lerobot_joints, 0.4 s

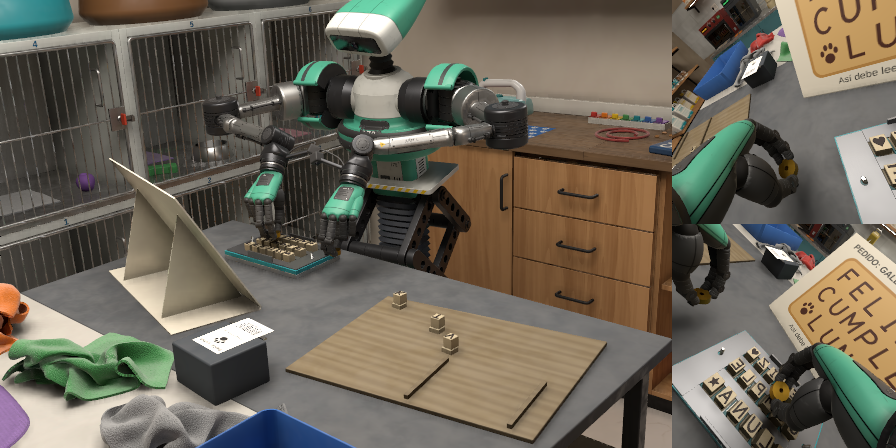R joints 95 33 -91 103 -127 67 -111, 558 -9 72, 2 8 -100, 98 17 4, 20, tips 15 30 124, 24 65 125, 6 65 125, -10 43 56, -22 42 51. L joints 97 52 -93 103 53 -66 71, 598 185 74, 5 -6 -100, -99 -16 -4, 19, tips 16 -30 124, 24 -63 125, 6 -65 125, -10 -43 56, -22 -42 51. Torso joints 224. Base. Camera 1932 1115 667, -78 -54 -32, -55 83 -6
{"right_j1.pos": 95.2, "right_j2.pos": 32.8, "right_j3.pos": -91.1, "right_j4.pos": 102.5, "right_j5.pos": -127.3, "right_j6.pos": 66.5, "right_j7.pos": -110.7, "right_grip.pos": 21, "right_thumb_x.pos": 14.9, "right_thumb_y.pos": 30.4, "right_thumb_z.pos": 124.0, "right_index_x.pos": 23.7, "right_index_y.pos": 65.5, "right_index_z.pos": 125.3, "right_middle_x.pos": 6.3, "right_middle_y.pos": 64.8, "right_middle_z.pos": 125.3, "right_ring_x.pos": -10.2, "right_ring_y.pos": 42.8, "right_ring_z.pos": 55.6, "right_little_x.pos": -22.0, "right_little_y.pos": 42.1, "right_little_z.pos": 50.8, "left_j1.pos": 97.2, "left_j2.pos": 52.0, "left_j3.pos": -93.0, "left_j4.pos": 103.3, "left_j5.pos": 53.0, "left_j6.pos": -65.7, "left_j7.pos": 71.2, "left_grip.pos": 20, "left_thumb_x.pos": 16.2, "left_thumb_y.pos": -30.1, "left_thumb_z.pos": 124.0, "left_index_x.pos": 23.8, "left_index_y.pos": -63.3, "left_index_z.pos": 125.1, "left_middle_x.pos": 6.4, "left_middle_y.pos": -64.8, "left_middle_z.pos": 125.0, "left_ring_x.pos": -10.0, "left_ring_y.pos": -43.2, "left_ring_z.pos": 55.7, "left_little_x.pos": -22.0, "left_little_y.pos": -41.5, "left_little_z.pos": 50.8, "t1.pos": 224.2, "forward.pos": 0.0, "left.pos": 0.0, "turn_left.pos": 0.0}

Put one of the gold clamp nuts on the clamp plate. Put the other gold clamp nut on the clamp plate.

{"right_j1.pos": 95.2, "right_j2.pos": 32.4, "right_j3.pos": -91.1, "right_j4.pos": 102.1, "right_j5.pos": -127.3, "right_j6.pos": 66.5, "right_j7.pos": -110.8, "right_grip.pos": 5, "right_thumb_x.pos": 15.9, "right_thumb_y.pos": 41.6, "right_thumb_z.pos": 121.0, "right_index_x.pos": 22.6, "right_index_y.pos": 57.8, "right_index_z.pos": 123.1, "right_middle_x.pos": 6.2, "right_middle_y.pos": 59.9, "right_middle_z.pos": 123.3, "right_ring_x.pos": -10.6, "right_ring_y.pos": 42.3, "right_ring_z.pos": 55.8, "right_little_x.pos": -21.7, "right_little_y.pos": 42.2, "right_little_z.pos": 51.0, "left_j1.pos": 97.1, "left_j2.pos": 52.0, "left_j3.pos": -93.0, "left_j4.pos": 103.0, "left_j5.pos": 53.1, "left_j6.pos": -65.5, "left_j7.pos": 70.9, "left_grip.pos": 4, "left_thumb_x.pos": 17.4, "left_thumb_y.pos": -45.3, "left_thumb_z.pos": 119.7, "left_index_x.pos": 22.6, "left_index_y.pos": -56.4, "left_index_z.pos": 122.6, "left_middle_x.pos": 6.1, "left_middle_y.pos": -56.5, "left_middle_z.pos": 122.0, "left_ring_x.pos": -10.3, "left_ring_y.pos": -42.6, "left_ring_z.pos": 55.9, "left_little_x.pos": -21.6, "left_little_y.pos": -41.5, "left_little_z.pos": 50.7, "t1.pos": 224.2, "forward.pos": -17.7, "left.pos": -67.4, "turn_left.pos": 1.6}
